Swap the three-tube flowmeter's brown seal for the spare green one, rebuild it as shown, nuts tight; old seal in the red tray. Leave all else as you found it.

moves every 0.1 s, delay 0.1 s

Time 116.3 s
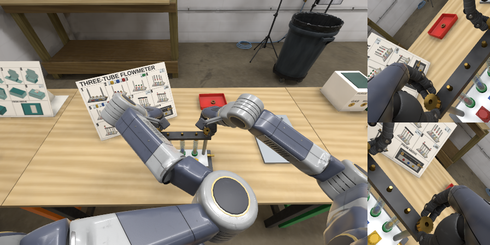C548 R523622349497600501464498593022t515527625i525564625m507565625r490543556l478542551e599598288 L476621348500600500466500406023t515473624i524435625m507435625r490457556l478458550e516575270 E500549

R500499500500502501500t500498500i500502500m500502500 L499500499500498500500t500502500i500498500m500498500
R503499502499507503500t500497500i500503500m500503500 L502500501499492497500t500503500i500496500m500496500
R507500504498513505500t500496500i500504500m500504500 L505500504499487494500t500504500i500496500m500496500
R510500505498515506500t500495500i499507500m500506500r500498504l500499502 L507499506499486493500t500504500i500495500m500494500r500500503l500501503
R510500506498515506500i499505500r500499503l501498506 L507499507499485492500t500502500m500496500r500501504e503489498
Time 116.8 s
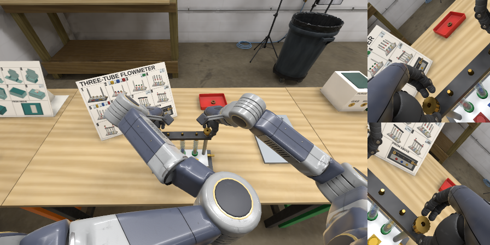C548 R526622350490600500479498598033t515521625i524570626m507570625r490543557l478541552e599601287 L478622350508600499482500402036t515480625i524430625m507430625r490458557l478459551e518573269 E500549

R510500506498515506500t500499500r500498507l500499504 L507499506499484492500r500502507l501502506e503489497
R507500505498514506500t500501500r500499504 L505500506499486493500r500501504l500501503e502493498
R493500504499509503500r500500504l500500502 L492500505500492496500t500497499r500500503e498497507
R479499504r500500502 L478500504500497499500t500498500r500500502l500500502e493499518
R470499505r500500502 L469500504t499497500r500501503e490500524
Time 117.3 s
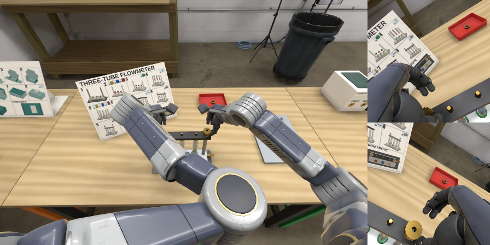C548 R525622354483598500499500600039t508518624i524573626m507572625r490541564l478540557e594602288 L477622353518598500501499400040t521483625i524428625m507428625r490459563l478460556e516570271 E500549

R466500501t508504500r500500502l500500502 L465500502t493495499r500500502
R469500484t516508501r500500502e491501507 L468500486t489491499r500500502l501500502
R480500471t520515501r500499501e500506495 L480500472t488483498
R506500474t506507499l501499501e513508483 L507500474t496494499
R530499484t499501500 L530498484t499500500
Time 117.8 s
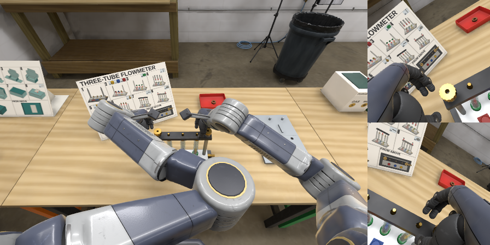C548 R518622345483599500499500600034t519523624i524573626m507572625r490540566l478540559e595603289 L470622345518598500502500400034t513476623i524428625m507428625r490459566l479461559e519570270 E500549

R540499490500500501500t496498500 L540498490t501502501
R538501496 L540499495t502502501
R522501512i498493499m499492498 L524500511i500509499e501496499
R501499527i498491499m499498500 L502500527i500503500m500509499e493498526
R482499526i500498500 L483500527i500500501m500502500e490500533
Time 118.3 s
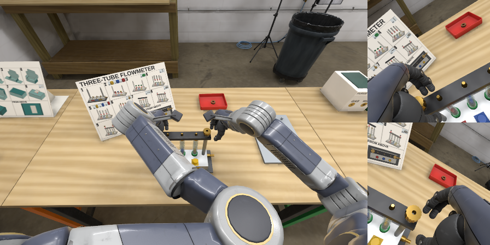C548 R529622351482598500499500600035t515521624i524572625m506572625r490540566l479539560e597604284 L481622350517599500501500400036t515479625i524429625m507428625r490459566l479461559e518569266 E500549

R472501515m500501500 L472501515i500499500e490500528
R470500506 L469500506
R469499500t509505501e484495517 L467500501t492495499
R471500484t517510501e490501507 L470500485t489490499
R481501471t519516501e499508494 L481500472t488483498
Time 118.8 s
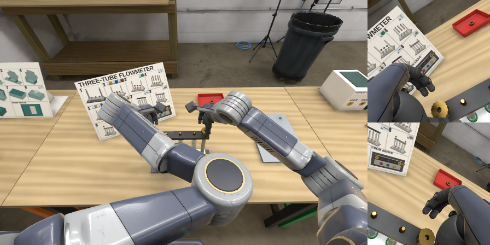C548 R516622352482598499498500600041t513516625i524572626m506573625r490540566l479539560e590601294 L468622352517599500502500400040t517483625i524428625m507428625r490459566l479461559e514570277 E500549

R507501474t506508499e512509482 L506501474t496494499
R530499484t498500500 L530498484t499500500
R540499490 L540498490t501502501
R538500495m499494499 L540499495e509495472
R521500512m499492499 L524500511t501501500i500508500e502495498
